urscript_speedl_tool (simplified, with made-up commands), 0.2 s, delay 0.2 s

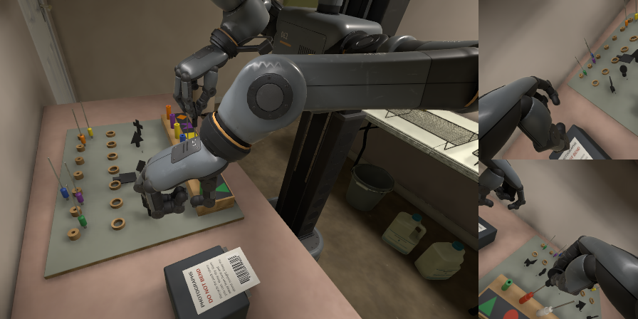R -74 249 493, -8 100 -5, -87 -9 -49, 0, tips 17 40 123, 24 53 125, 6 52 124, -13 42 57. L -64 291 252, 0 100 0, 99 0 16, 20, tips 17 -21 108, 26 -72 109, 6 -44 74, -13 -40 66. Base. Camera 1315, 6 60 79, 100 -10 0

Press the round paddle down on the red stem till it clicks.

right: speedl(in_tool([0.000, -0.005, 0.027, 0.00, 0.00, 0.00]), a=5)
right: rq_move(255)
right: set_thumb([0.000, 0.000, 0.000])
right: set_index([0.000, 0.000, 0.000])
right: set_middle([0.000, 0.000, 0.000])
right: set_ring([0.000, 0.000, 0.000])
left: speedl(in_tool([0.000, 0.000, 0.000, 0.00, 0.00, 0.00]), a=5)
left: rq_move(201)
left: set_thumb([0.000, 0.000, 0.000])
left: set_index([0.000, 0.000, 0.000])
left: set_middle([0.000, 0.000, 0.000])
left: set_ring([0.000, 0.000, 0.000])
set_base([0.000, 0.000, 0.00])
